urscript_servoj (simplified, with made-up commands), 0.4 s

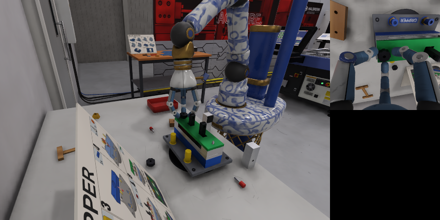R joints -2 15 0 107 11 55 -48, 490 50 122, 5 15 -99, 72 68 14, 32, tips 0 -24 147, 21 12 146, -20 12 146. Torso joints 487. Base. Camera 899 411 394, -60 -67 -44, -75 66 2
servoj([-0.0272, 0.2698, 0.0002, 1.8644, 0.1868, 0.9610, -0.8378])
rq_move(198)
set_thumb([0.000, -0.024, 0.147])
set_index([0.021, 0.012, 0.146])
set_middle([-0.020, 0.012, 0.146])
set_torso([0.487])
set_base([0.000, 0.000, 0.0000])

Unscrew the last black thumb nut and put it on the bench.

servoj([-0.1369, 0.2738, -0.1272, 1.8628, 0.2272, 0.9701, 0.0234])
